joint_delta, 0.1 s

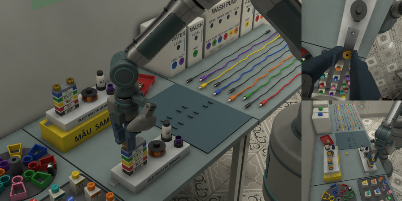R joints -28 36 99 1 45 -45, 527 267 152, -1 1 -100, -95 30 2, 24. Torso joints 264. Base. Camera 47 1115 943, 36 -75 -55, -91 -42 -2

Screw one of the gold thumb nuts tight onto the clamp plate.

R501498500500502499495 B500500500
